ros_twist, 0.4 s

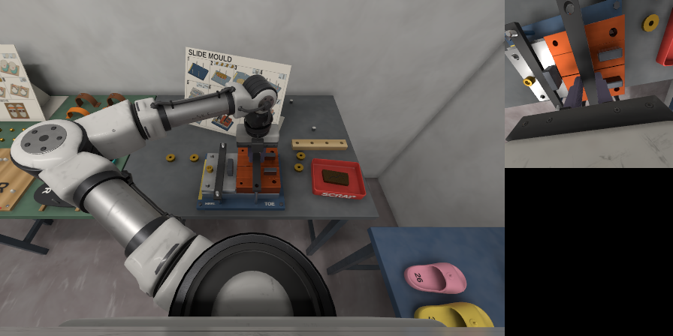R 633 -12 119, 0 1 -100, 0 -100 -1, 24. Base. Head 0 54. Camera 243 0 608, 58 0 -81, 0 -100 0

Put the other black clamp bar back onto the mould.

twist: {linear: {x: 0.000, y: 0.000, z: -0.018}, angular: {x: 0.00, y: 0.00, z: 0.00}}
gripper: {position: 0.000}
cmd_vel: {linear: {x: 0.000, y: 0.000}, angular: {z: 0.000}}
head: {pan: 0.00, tilt: 0.00}
